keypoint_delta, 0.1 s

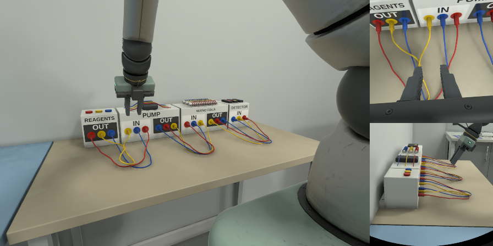R -171 128 646, -21 87 45, 91 0 42, 26. Camera 1072, 0 25 97, 100 -1 0

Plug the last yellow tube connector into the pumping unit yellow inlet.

done
